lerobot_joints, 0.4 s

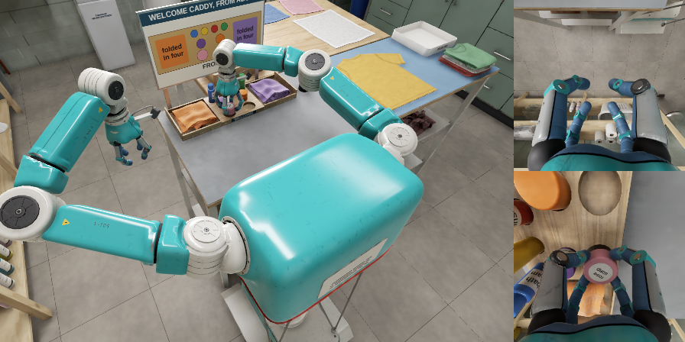R joints 108 21 -93 45 114 -86 -92, 593 -63 48, 0 0 -100, -71 71 0, 41, tips 0 -26 123, 28 0 123, 0 29 123, -27 0 122. L joints 90 78 -55 107 -70 107 -82, 420 317 158, -1 -1 -100, -72 -70 1, 40, tips 0 27 123, 27 0 123, 0 -27 123, -27 0 123. Torso joints 324. Base. Camera -200 326 747, 52 -35 -78, -53 -85 2
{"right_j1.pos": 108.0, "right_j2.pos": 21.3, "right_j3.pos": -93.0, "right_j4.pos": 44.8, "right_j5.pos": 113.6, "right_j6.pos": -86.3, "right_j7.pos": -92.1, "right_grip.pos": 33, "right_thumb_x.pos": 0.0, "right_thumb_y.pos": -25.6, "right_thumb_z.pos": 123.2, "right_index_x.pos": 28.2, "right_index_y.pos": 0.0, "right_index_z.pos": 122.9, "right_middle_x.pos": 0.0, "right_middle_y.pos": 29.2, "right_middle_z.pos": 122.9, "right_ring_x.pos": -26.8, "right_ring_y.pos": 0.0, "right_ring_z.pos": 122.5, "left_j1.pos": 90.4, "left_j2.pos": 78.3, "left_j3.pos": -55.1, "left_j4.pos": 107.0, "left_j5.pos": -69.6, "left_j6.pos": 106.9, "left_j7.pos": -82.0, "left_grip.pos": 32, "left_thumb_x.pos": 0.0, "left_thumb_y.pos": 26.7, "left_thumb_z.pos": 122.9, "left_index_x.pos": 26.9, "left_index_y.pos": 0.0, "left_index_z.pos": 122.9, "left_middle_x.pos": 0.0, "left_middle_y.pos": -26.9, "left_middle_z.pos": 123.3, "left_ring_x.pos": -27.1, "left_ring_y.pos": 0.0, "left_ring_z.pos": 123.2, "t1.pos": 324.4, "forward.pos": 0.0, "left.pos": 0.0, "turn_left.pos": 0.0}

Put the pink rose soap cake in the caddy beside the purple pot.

{"right_j1.pos": 107.6, "right_j2.pos": 21.0, "right_j3.pos": -93.0, "right_j4.pos": 44.2, "right_j5.pos": 113.4, "right_j6.pos": -86.1, "right_j7.pos": -92.4, "right_grip.pos": 21, "right_thumb_x.pos": 0.0, "right_thumb_y.pos": -12.7, "right_thumb_z.pos": 117.6, "right_index_x.pos": 10.5, "right_index_y.pos": 0.0, "right_index_z.pos": 115.8, "right_middle_x.pos": 0.0, "right_middle_y.pos": 11.1, "right_middle_z.pos": 116.3, "right_ring_x.pos": -10.8, "right_ring_y.pos": 0.0, "right_ring_z.pos": 116.2, "left_j1.pos": 90.3, "left_j2.pos": 78.3, "left_j3.pos": -55.1, "left_j4.pos": 107.0, "left_j5.pos": -69.7, "left_j6.pos": 106.8, "left_j7.pos": -82.0, "left_grip.pos": 32, "left_thumb_x.pos": 0.0, "left_thumb_y.pos": 27.2, "left_thumb_z.pos": 123.1, "left_index_x.pos": 27.5, "left_index_y.pos": 0.0, "left_index_z.pos": 123.5, "left_middle_x.pos": 0.0, "left_middle_y.pos": -26.5, "left_middle_z.pos": 123.2, "left_ring_x.pos": -27.3, "left_ring_y.pos": 0.0, "left_ring_z.pos": 123.5, "t1.pos": 324.4, "forward.pos": 0.1, "left.pos": 0.0, "turn_left.pos": 0.0}
